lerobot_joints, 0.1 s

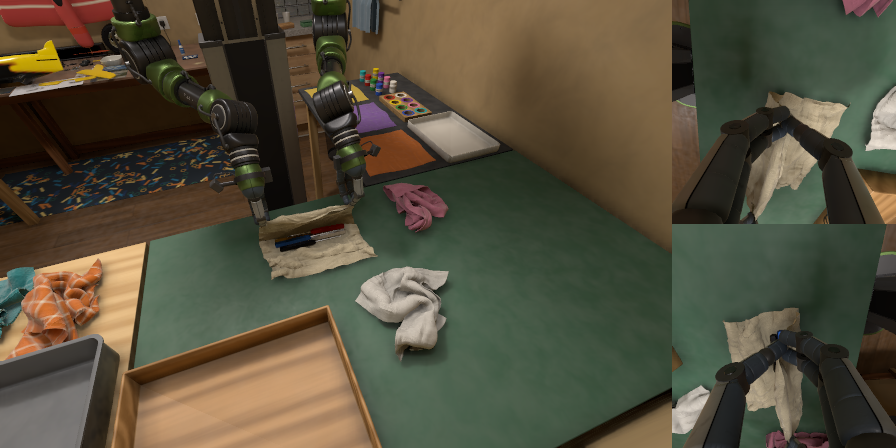R joints -29 -13 100 -26 -50 -140, 416 -79 101, 5 0 -100, -100 1 -5, 0, tips 0 -5 145, 12 3 147, -12 4 147. L joints -17 -16 101 -24 -49 -143, 421 151 99, 5 0 -100, 98 17 5, 0, tips 0 6 146, 12 -2 147, -12 -3 147. Torso joints 792. Base. Camera 986 -65 600, -68 21 -70, 32 95 -4
{"right_j1.pos": -29.2, "right_j2.pos": -13.2, "right_j3.pos": 99.6, "right_j4.pos": -25.7, "right_j5.pos": -50.5, "right_j6.pos": -140.3, "right_grip.pos": 0, "right_thumb_x.pos": 0.0, "right_thumb_y.pos": -5.0, "right_thumb_z.pos": 145.4, "right_index_x.pos": 11.5, "right_index_y.pos": 3.5, "right_index_z.pos": 146.6, "right_middle_x.pos": -11.5, "right_middle_y.pos": 3.7, "right_middle_z.pos": 147.2, "left_j1.pos": -17.4, "left_j2.pos": -15.9, "left_j3.pos": 101.5, "left_j4.pos": -23.8, "left_j5.pos": -48.5, "left_j6.pos": -142.6, "left_grip.pos": 0, "left_thumb_x.pos": 0.0, "left_thumb_y.pos": 5.7, "left_thumb_z.pos": 145.8, "left_index_x.pos": 11.5, "left_index_y.pos": -2.5, "left_index_z.pos": 146.6, "left_middle_x.pos": -11.5, "left_middle_y.pos": -2.9, "left_middle_z.pos": 147.5, "t1.pos": 792.0, "forward.pos": 0.0, "left.pos": 0.0, "turn_left.pos": 0.0}

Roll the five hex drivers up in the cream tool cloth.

{"right_j1.pos": -29.3, "right_j2.pos": -13.6, "right_j3.pos": 102.2, "right_j4.pos": -25.0, "right_j5.pos": -52.5, "right_j6.pos": -141.4, "right_grip.pos": 0, "right_thumb_x.pos": 0.0, "right_thumb_y.pos": 22.0, "right_thumb_z.pos": 127.9, "right_index_x.pos": 11.5, "right_index_y.pos": -17.4, "right_index_z.pos": 135.0, "right_middle_x.pos": -11.5, "right_middle_y.pos": -19.0, "right_middle_z.pos": 134.5, "left_j1.pos": -17.5, "left_j2.pos": -16.4, "left_j3.pos": 104.1, "left_j4.pos": -23.1, "left_j5.pos": -50.6, "left_j6.pos": -143.7, "left_grip.pos": 0, "left_thumb_x.pos": 0.0, "left_thumb_y.pos": -21.7, "left_thumb_z.pos": 128.6, "left_index_x.pos": 11.5, "left_index_y.pos": 18.4, "left_index_z.pos": 134.4, "left_middle_x.pos": -11.5, "left_middle_y.pos": 20.3, "left_middle_z.pos": 134.0, "t1.pos": 792.0, "forward.pos": 0.0, "left.pos": 0.1, "turn_left.pos": 0.0}
